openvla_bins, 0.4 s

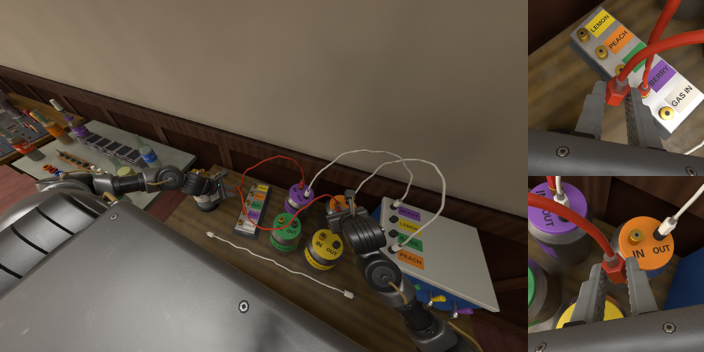R 265 125 623, 15 -8 99, 94 -30 -16, 21. L -148 72 804, 49 21 85, 32 86 -40, 21. Base. Camera 1611, 0 -64 -77

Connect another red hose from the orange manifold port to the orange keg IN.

154 99 163 154 123 179 0 163 109 178 114 147 91 0 128 128 128
